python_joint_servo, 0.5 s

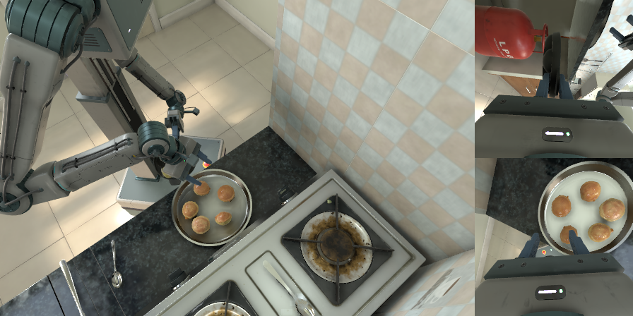R joints -32 36 139 22 -76 47, 325 -314 920, 43 7 -90, -29 -93 -21, 60. L joints -28 -11 64 -92 75 -55, 135 -77 676, 21 -98 -6, 1 -6 100, 18. Torso joints 855. Camera 517 -694 1728, -10 47 -87, 99 13 -4
right.servo_j([-0.558, 0.620, 2.433, 0.391, -1.322, 0.813])
right.gripper.move(0.060)
left.servo_j([-0.496, -0.195, 1.115, -1.605, 1.311, -0.964])
left.gripper.move(0.018)
torso.move(0.855)

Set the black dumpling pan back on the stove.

right.servo_j([-1.023, 0.778, 2.329, 0.657, -0.577, 0.761])
left.servo_j([-0.399, -0.180, 1.063, -1.704, 1.452, -0.898])
left.gripper.move(0.000)
